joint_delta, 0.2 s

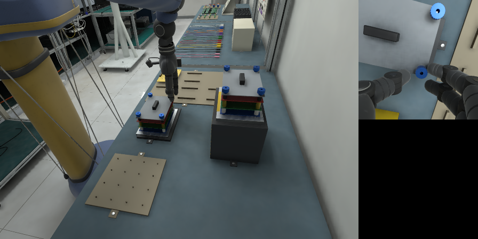R joints 72 55 -98 118 -74 -20 69, 579 -305 105, 0 0 -100, 14 99 0, 24, tips 0 -24 177, 15 23 178, -15 22 178. Torso joints 893. Base. Camera 570 -1029 538, 3 78 -62, 99 -10 -7

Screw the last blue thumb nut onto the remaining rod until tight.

R550500456514511519516506t500495500i500504500m500505500 B500500500
